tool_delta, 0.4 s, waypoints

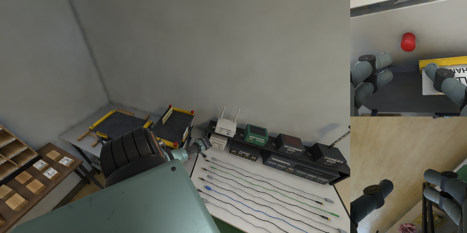R 287 744 -284, 15 98 -9, -22 12 97, 36, tips 0 -27 145, 12 26 147, -12 26 147. L 117 831 537, -28 91 29, -63 5 -78, 38, tips 0 28 146, 12 -27 147, -12 -27 147. Base. Head 65 40. Camera 1695, 0 64 77, 100 0 0

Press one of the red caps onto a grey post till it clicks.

R500500500500500500501t500500500i500500500m500500500 L502499499500500500499t500500500i500500500m500500500 B500500500
